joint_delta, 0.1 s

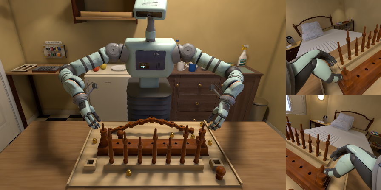R joints 38 67 -29 101 94 -55 51, 546 -251 174, -2 53 -84, 100 8 3, 35, tips 13 16 105, 20 63 105, 6 64 105. L joints 38 66 -29 101 94 -55 49, 545 250 169, -3 -51 -86, -99 11 -3, 35, tips 13 -15 104, 20 -63 105, 6 -63 105. Torso joints 249. Base. Camera 1186 -63 611, -91 1 -42, 1 100 1

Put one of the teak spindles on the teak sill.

R615490456492500401542501t500499500i500500500m500500500 L603495459487497406523501t500500500i500500500m500500500 B500500500
